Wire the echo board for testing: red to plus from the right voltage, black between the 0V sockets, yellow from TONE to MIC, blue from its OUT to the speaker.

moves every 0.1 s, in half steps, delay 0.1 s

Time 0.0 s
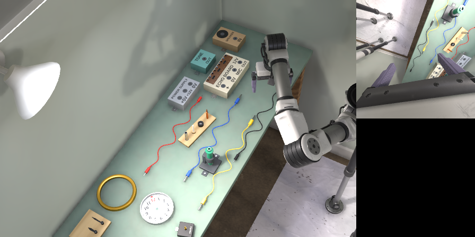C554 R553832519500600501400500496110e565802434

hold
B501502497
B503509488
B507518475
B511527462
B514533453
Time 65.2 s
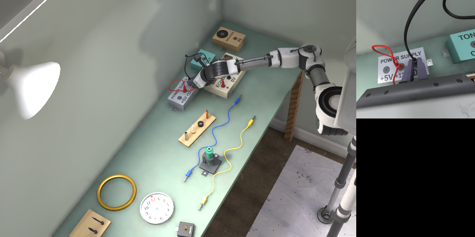C554 R473902591440572537552500585010e599853574

hold
R502510499499500498500
R503518498498500497500
R503526498497500495500
R503528498e490498500
R502524499e490498500
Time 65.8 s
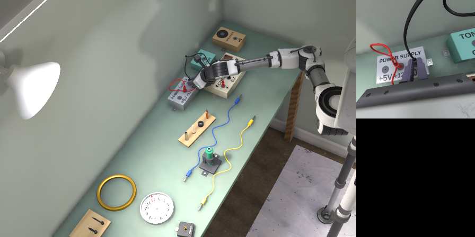C554 R473904591441572536552500585010e598854574

R497520500
R500514500
R500506500498500497500
R500500500499500498500
R500496500500500500500
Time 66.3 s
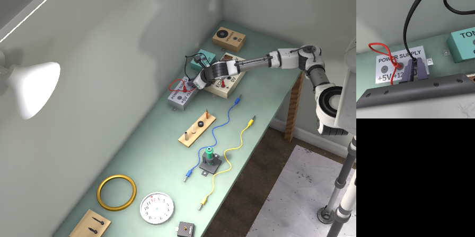C554 R473904591441572536552500585010e598853574

hold
hold
R500496500500500500518
hold
hold
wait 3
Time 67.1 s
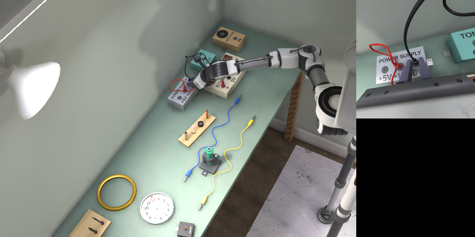C554 R473903592441572536552500585028e598853574

hold
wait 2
R508488494
R516474488
R526448484e523470505
R531426481502500499500e529456506
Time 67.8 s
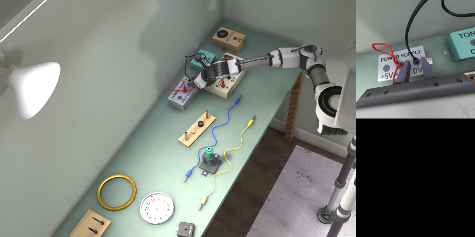C554 R475900590441572536552500585028e601851574

R532404480504494492500e525432507
R529396479503488483517e512414506
R527400479505478472500
R526412474508472463500
R534434461510466459500
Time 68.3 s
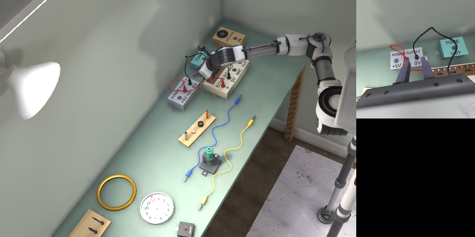C554 R483877585447578533543491590037e604830575

R543452450510466456500e487422489
R554472442510466456500e491430487
R556486438510466456500e491440487
R561498434509466457500e491450487
R561502434508468455500
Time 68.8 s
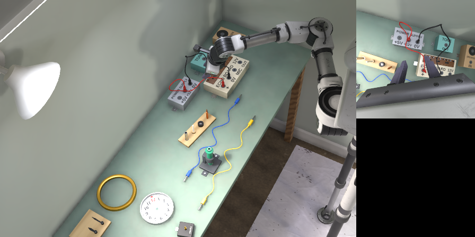C554 R495867572470591528508473596045e602814572

R563502433510468456500
R562504432510466456500
R565506432510468456500
R566508434509468457500
R564518435510468459500
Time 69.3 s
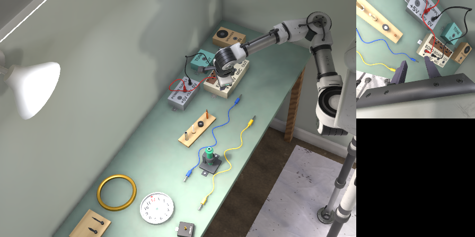C554 R511868555496595532469469590045e597805569

R561530437510468459500
R558544439510470459500
R554552442508470460500
R551562447508470460500
R547570452507470461500
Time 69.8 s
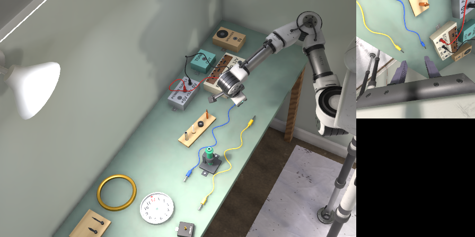C554 R526877540518589542437478574045e585805567

R540578459508472463500
R531580468508474467500
R519574482508478473500e431536485
R509564491504484478500e443518482
R503546498503488483500e457510484
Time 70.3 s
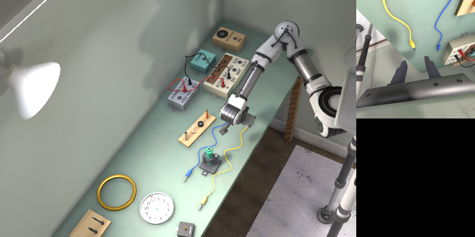C554 R534896532532578553418495557045e567813564

R500530500503492490500e470510489
R500516500
hold
R500500500
hold
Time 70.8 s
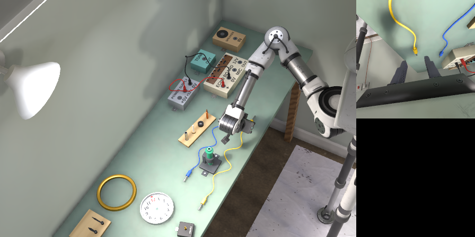C554 R534901532534575556415499553045e563814563

R500500500499500498500
hold
hold
hold
R503504505500500500483
R508512514
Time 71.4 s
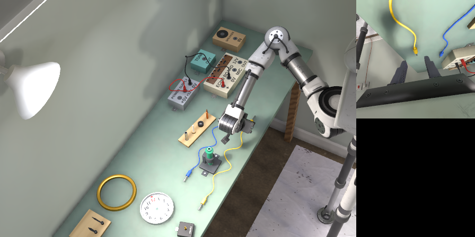C554 R534902532535575556415500553045e563815563

R515526524500502500500
R518538529
R518546529500504500500
R514546527
R511540519
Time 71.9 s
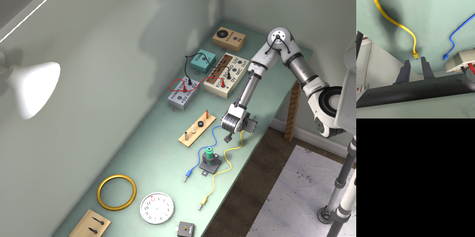C554 R538911539536575555416500555028e567819566

R505534511
R502524503
R500516500e494504499
hold
R500508500498502501500
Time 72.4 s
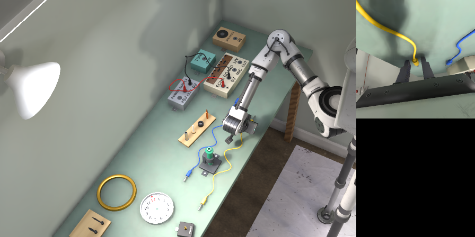C554 R539915540536575555416500555028e566822566

hold
hold
R500506500498500501472
R499504498
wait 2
R500502500
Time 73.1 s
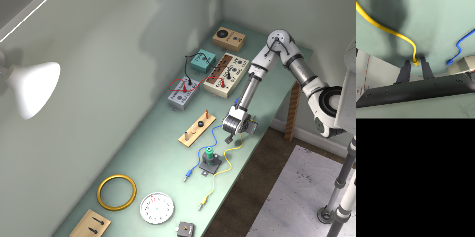C554 R539915540536575555416500555014e567822566

hold
hold
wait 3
R500490500
R501474502
R505450504497500502500
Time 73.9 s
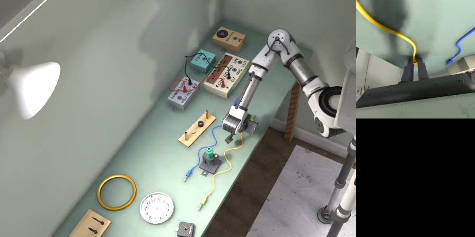C554 R539913540536576554417500555012e568820566

R510432510493500507500
R520430525486500518500
R531438540477502526500
R538452549474502533500e698478524
R537462555472504537500e709508508
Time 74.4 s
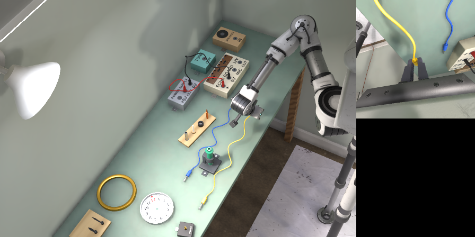C554 R544898547523588542418494556012e598809571

R532470558473506539500e704524490
R527474559475508540500e690526471
R523478560475510540500
R517482562475512540500
R511484564475514540500
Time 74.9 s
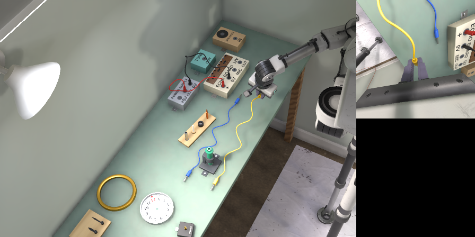C554 R550891561492598520426481565012e643817564

R505486565473516539500
R499488567473516539500e572570463
R491492567472518540500e551572471
R485496565472520537500
R477498565471520535500
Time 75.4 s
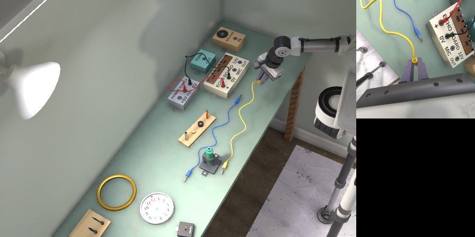C554 R549888578461592501445476580012e660835556

R470498565470522534500
R465498569470524534500
R457498567470524531500e475556513
R451500566471524528500
R446498565473524524500
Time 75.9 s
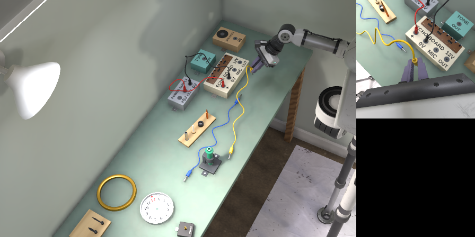C554 R540888595437577489468487594012e656851558

R444498562476522522500
R448498554480520517500e456526521
R455500544485518513500e464514518
R466498532492512506500
R477500519497508502500
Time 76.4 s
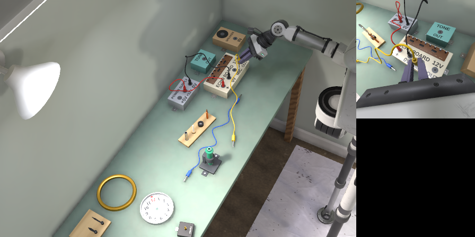C554 R528888607426566488484500599012e646857563

R487498509
hold
hold
hold
hold
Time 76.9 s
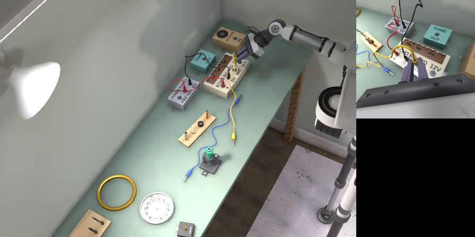C554 R526888609426566489486500599012e644857563

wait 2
R496508501
R491516501
R490524503
R491524501
R496524501
R497520500
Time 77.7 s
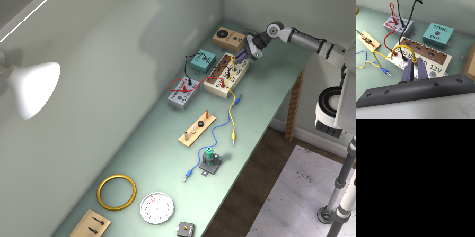C554 R524892609426566489485500599012e642860564

R500518500
R500516500
R501516502
R501514502e500506497
R500510500e502500499
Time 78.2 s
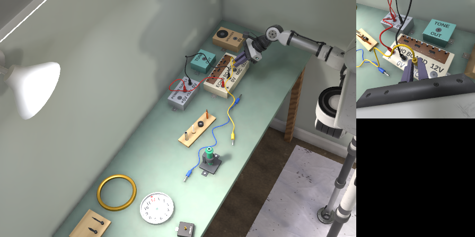C554 R524897609426566489485500599012e642862563

Re502498499
R500502500
hold
hold
R500512500
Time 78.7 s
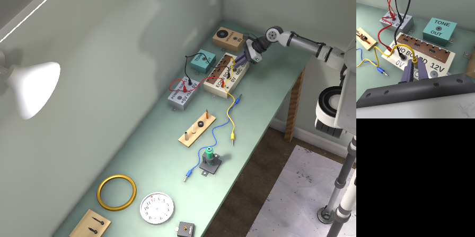C554 R524898609426566489485500599012e642862563

R500522500
R501530502
R503532500
R503536500501500494500
R501542502500500490500e495498503
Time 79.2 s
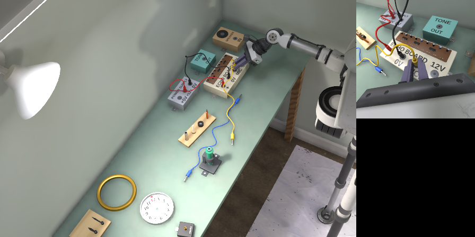C554 R525900609424564489486500599012e642865562

R498536501500500490500e495492506
R497524500
R497518500501500494500
R500512500
R500506500500500497500
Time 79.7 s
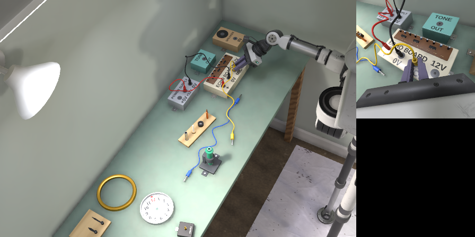C554 R525902609425565489486500599012e642865562

R500500500500500500500
hold
hold
R500500500500500500516
hold
hold
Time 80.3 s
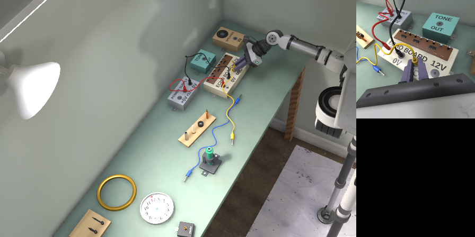C554 R525902609425565489486500599012e642865562

hold
hold
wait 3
R508492501
R521482502
R541468503499502498500
